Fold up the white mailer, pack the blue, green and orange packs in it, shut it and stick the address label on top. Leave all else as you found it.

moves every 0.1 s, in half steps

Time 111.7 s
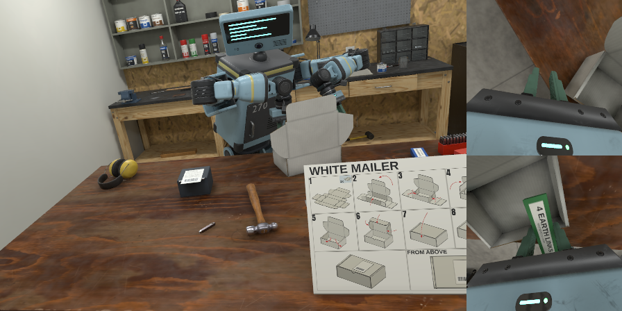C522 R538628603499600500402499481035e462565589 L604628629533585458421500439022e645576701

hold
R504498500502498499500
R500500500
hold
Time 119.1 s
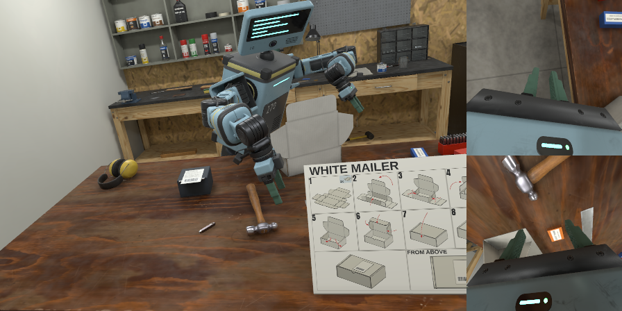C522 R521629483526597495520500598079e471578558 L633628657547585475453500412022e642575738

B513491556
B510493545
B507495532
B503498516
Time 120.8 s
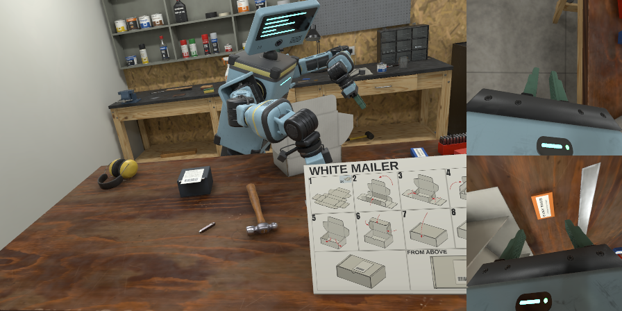C522 R549629481526597498508500600079e494578548 L639628668550585481464500407022e637575751

R501590506500508500500 L558502542504434520540
R506612504500508500500 L569502548502420525539
R513602501500504500500 L568500549498420525500
R513576501 L569502552495420524500
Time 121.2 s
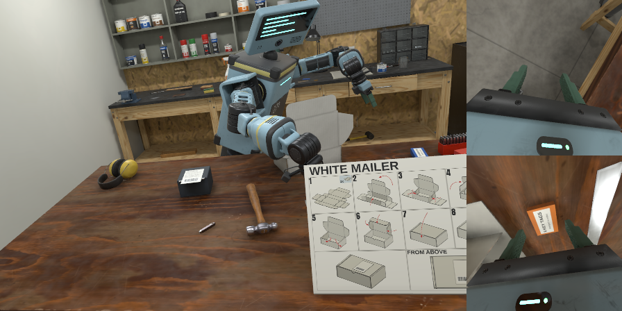C522 R550647482526597497512500599079e494585548 L651628676540591504510500400067e637577751

R509546500500500500466 L569502552493420523500
R504520500 L567502551487420521500
R500504500 L568500551484420518500
R499486498 L569500552481420517500
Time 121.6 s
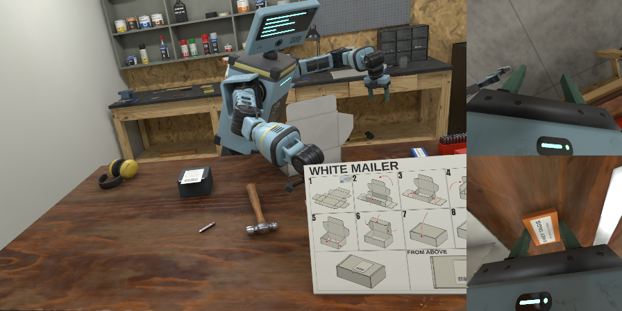C522 R552656482526597497512499599055e497587548 L667628688515598514570500429070e637579755

R500470500 L568502551481422515500e497504523
R500444500 L568502551479422512500
R500424500 L568500551476420506500
R501414502 L567502551475420502500
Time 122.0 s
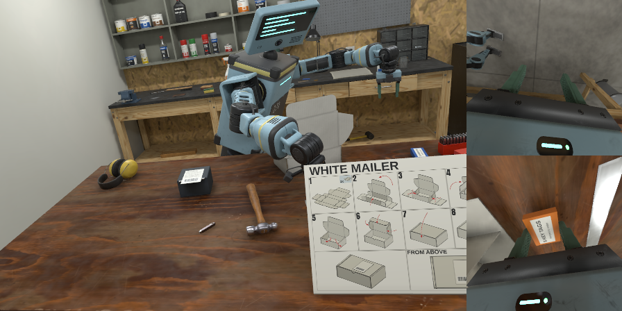C522 R552645482526597497512500599055e495583548 L682628699500600503598500480070e636581760

R501414502 L568502551476420500500
R500426500 L568502551477422497500
R500442500 L568502551477422493500
R500466500 L568500551477420488500
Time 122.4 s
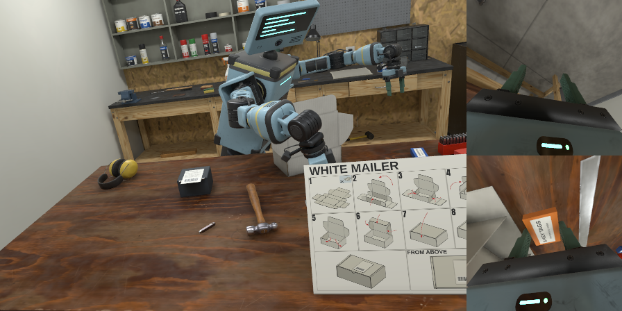C522 R552629482526597497513500599055e494579548 L696629710505599486592500539070e635583767

L564500546481426487500
L539500529487454490500
L513500510
hold
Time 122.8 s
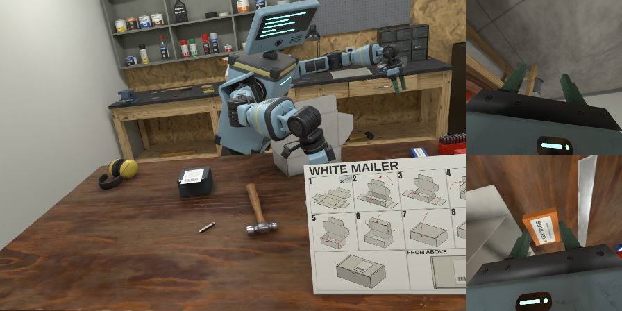C522 R552627482526597497513500599055e495579548 L705629717518596481573501569070e633585773

L500500500502500499500
L500500500
hold
hold
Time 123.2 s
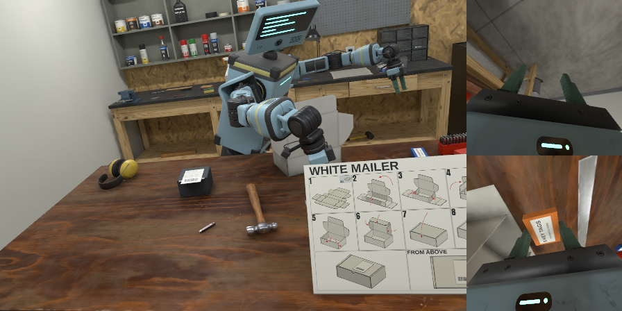C522 R552627482526597497513500599055e495579548 L705629717518597481573500569070e633585772

B500501495
B499504486
B498507476
B498509467
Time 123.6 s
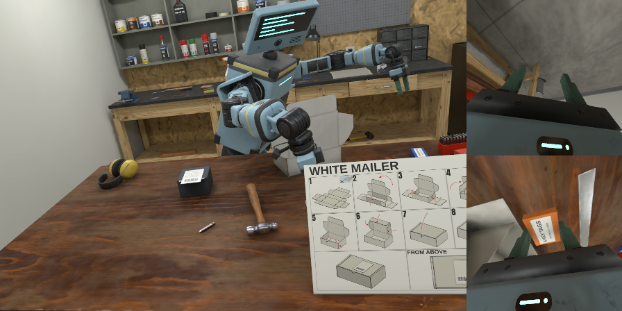C522 R542628483526597496517500598055e490579551 L706629709517597480576500565070e637585769

B498511459
B497514450
B497516442
B497518436
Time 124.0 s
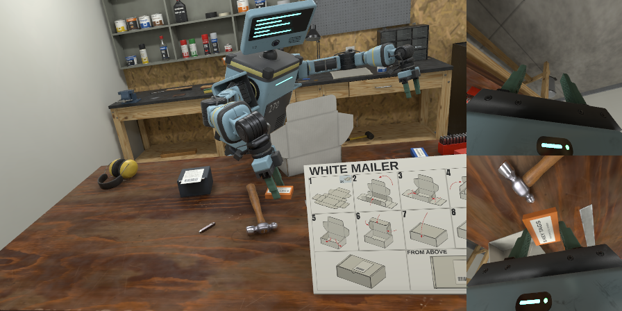C522 R510627487525597492533500595055e471579562 L708629685514597478585500552070e648585757

R501498502 B497519430
B496520426
B496521422
B496522419
